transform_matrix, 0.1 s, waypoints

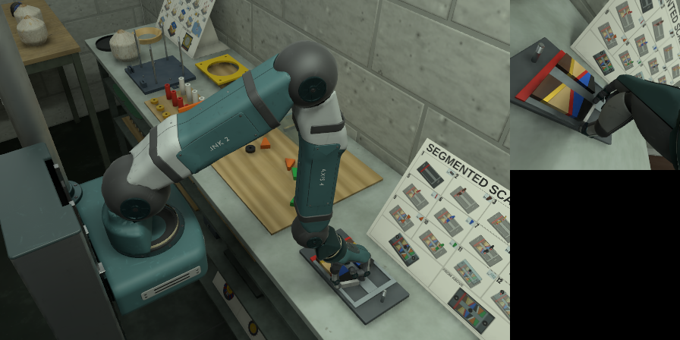R 459 -156 35, -4 -13 -99, 98 -20 -1, 33, tips 15 14 125, 15 80 125, 6 44 74. Base. Camera -55 -600 939, 38 65 -65, 86 -52 -2
matrix: 0.202 0.979 -0.035 0.459 0.970 -0.205 -0.133 -0.156 -0.137 -0.008 -0.990 0.035; gripper: 0.033; thumb: 0.015 0.014 0.125; index: 0.015 0.080 0.125; middle: 0.006 0.044 0.074
base: 0.000 0.000 0.000

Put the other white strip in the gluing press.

matrix: 0.201 0.979 -0.034 0.459 0.970 -0.204 -0.130 -0.155 -0.134 -0.007 -0.991 0.057; gripper: 0.032; thumb: 0.016 0.014 0.125
base: 0.000 0.000 0.001
